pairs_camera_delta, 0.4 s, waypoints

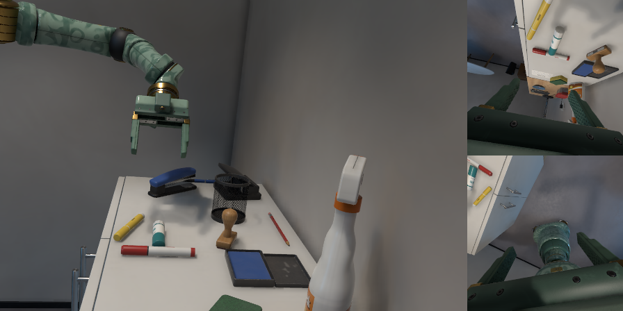R -452 -152 696, -12 96 24, -58 13 -80, 110. L -151 -13 885, 4 83 -55, 98 8 18, 88. Camera 394, 11 -96 -24

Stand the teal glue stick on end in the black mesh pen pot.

R: position x=+0 y=+0 z=+0 | L: position x=+7 y=+73 z=+12 rotation rx=+5.3 ry=+0.4 rz=+1.1 grip=-42
